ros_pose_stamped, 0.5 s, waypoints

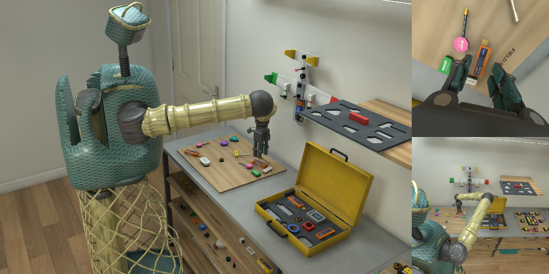R 737 84 98, 0 -1 -100, 82 57 0, 45. Base. Camera 80 -1703 1188, 17 87 -46, 98 -20 -2
pose: {position: {x: 0.7370, y: 0.0843, z: 0.0982}, orientation: {x: 0.462, y: 0.887, z: -0.002, w: 0.002}}
gripper: {position: 0.0448}
base: {forward: 0.0000, left: 0.0000, turn_left: 0.000}

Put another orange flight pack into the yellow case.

pose: {position: {x: 0.7386, y: 0.0849, z: 0.0453}, orientation: {x: 0.466, y: 0.885, z: 0.000, w: 0.006}}
base: {forward: 0.0001, left: 0.0000, turn_left: 0.000}
